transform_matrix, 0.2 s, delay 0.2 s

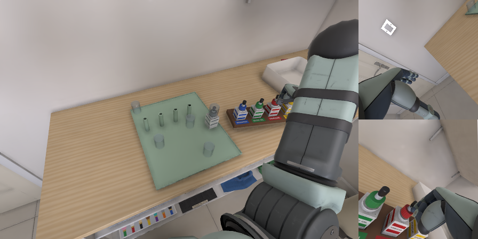R 337 -697 122, 29 -17 -94, 65 -68 33, 0, tips 17 37 67, 15 39 104, 5 36 63, -8 33 56. L 457 325 204, 0 0 -100, -100 0 0, 81, tips 13 10 103, 18 -89 104, 3 -89 105, -11 -90 102. Base. Head -33 48. Camera 119 -44 600, 56 -36 -75, -54 -84 0
right matrix: 0.699 0.652 0.293 0.337 0.710 -0.683 -0.174 -0.697 0.086 0.330 -0.940 0.122; gripper: 0.000; thumb: 0.017 0.037 0.067; index: 0.015 0.039 0.104; middle: 0.005 0.036 0.063; ring: -0.008 0.033 0.056
left matrix: 0.000 -1.000 -0.002 0.457 -1.000 0.000 0.001 0.325 -0.001 0.002 -1.000 0.204; gripper: 0.081; thumb: 0.013 0.010 0.103; index: 0.018 -0.089 0.104; middle: 0.003 -0.089 0.105; ring: -0.011 -0.090 0.102
base: 0.000 0.000 0.000
head: -0.574 0.845

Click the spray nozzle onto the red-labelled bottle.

right matrix: 0.699 0.652 0.293 0.334 0.709 -0.683 -0.174 -0.694 0.086 0.330 -0.940 0.122; index: 0.014 0.042 0.105; middle: 0.005 0.037 0.063
left matrix: 0.000 -1.000 -0.002 0.457 -1.000 0.000 0.000 0.325 0.000 0.002 -1.000 0.204
